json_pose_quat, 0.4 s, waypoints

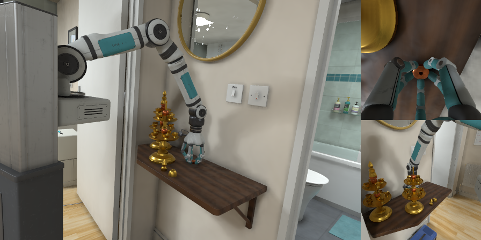R 561 -281 15, 0 0 -100, 36 -93 0, 33, tips 0 -23 146, 23 -8 147, 14 19 146, -15 21 146, -23 -8 146. Base. Camera -397 -694 384, 87 46 -16, 48 -87 9
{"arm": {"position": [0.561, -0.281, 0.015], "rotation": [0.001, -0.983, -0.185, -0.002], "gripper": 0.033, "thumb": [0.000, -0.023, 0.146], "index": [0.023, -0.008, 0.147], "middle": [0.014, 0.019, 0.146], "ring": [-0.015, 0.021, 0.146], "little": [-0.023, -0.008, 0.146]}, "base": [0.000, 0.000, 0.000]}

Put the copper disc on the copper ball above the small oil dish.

{"arm": {"position": [0.561, -0.281, 0.019], "rotation": [0.001, -0.983, -0.185, -0.001], "gripper": 0.016, "thumb": [0.000, -0.009, 0.140], "index": [0.003, -0.001, 0.137], "middle": [0.004, 0.005, 0.137], "ring": [-0.004, 0.005, 0.137], "little": [-0.004, -0.002, 0.137]}}
